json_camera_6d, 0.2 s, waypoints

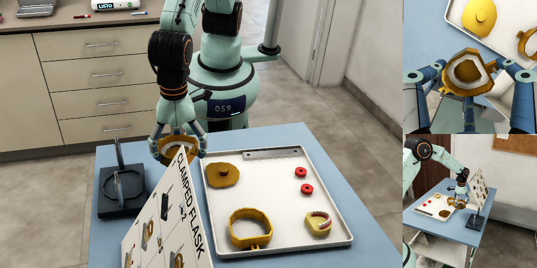R -57 31 884, 2 80 60, 10 60 -80, 97, tips 0 -57 147, 52 29 147, -46 26 146. Base. Camera 693, -1 -81 -59
{"arm": {"position": [-0.057, 0.031, 0.884], "rotation": [0.994, -0.077, 0.072, 0.104, 0.597, -0.796], "gripper": 0.097, "thumb": [0.000, -0.057, 0.147], "index": [0.052, 0.029, 0.147], "middle": [-0.046, 0.026, 0.146]}, "base": [0.000, 0.000, 0.000]}

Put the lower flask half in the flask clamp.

{"arm": {"position": [-0.151, 0.016, 0.868], "rotation": [0.843, -0.333, 0.422, 0.537, 0.504, -0.676], "gripper": 0.082, "thumb": [0.000, -0.029, 0.143], "index": [0.015, 0.009, 0.141], "middle": [-0.010, 0.005, 0.135]}, "base": [0.000, 0.000, 0.000]}
